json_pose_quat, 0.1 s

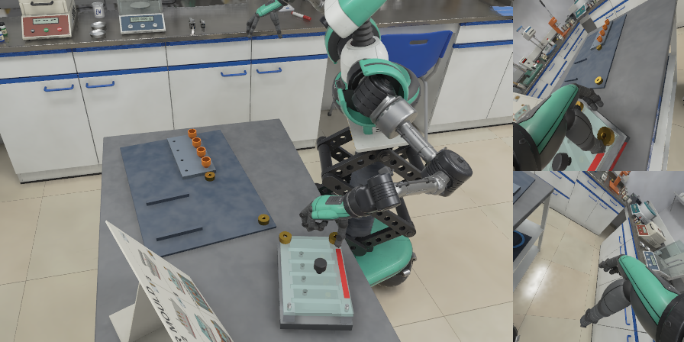R 388 -305 209, 0 -1 -100, 100 0 0, 96, tips 15 -12 123, 21 106 124, 4 106 125, -13 107 122, -28 104 102. L 238 597 73, 7 -4 -100, -87 48 -8, 62, tips -2 2 122, 24 -75 125, 7 -75 125, -10 -40 66, -21 -39 60. Base. Camera 401 1367 844, 0 -79 -61, -100 -2 3
{"right": {"position": [0.388, -0.305, 0.209], "rotation": [0.003, 0.707, 0.707, -0.001], "gripper": 0.096, "thumb": [0.015, -0.012, 0.123], "index": [0.021, 0.106, 0.124], "middle": [0.004, 0.106, 0.125], "ring": [-0.013, 0.107, 0.122], "little": [-0.028, 0.104, 0.102]}, "left": {"position": [0.238, 0.597, 0.073], "rotation": [0.021, -0.508, 0.860, -0.035], "gripper": 0.062, "thumb": [-0.002, 0.002, 0.122], "index": [0.024, -0.075, 0.125], "middle": [0.007, -0.075, 0.125], "ring": [-0.010, -0.040, 0.066], "little": [-0.021, -0.039, 0.060]}, "base": [0.000, 0.000, 0.000]}

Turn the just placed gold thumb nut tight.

{"right": {"position": [0.390, -0.308, 0.207], "rotation": [0.000, 0.707, 0.707, 0.000]}, "left": {"position": [0.218, 0.590, 0.074], "rotation": [0.021, -0.509, 0.860, -0.040], "gripper": 0.023, "thumb": [0.015, -0.038, 0.120], "ring": [-0.010, -0.040, 0.065]}, "base": [0.001, 0.000, -0.002]}
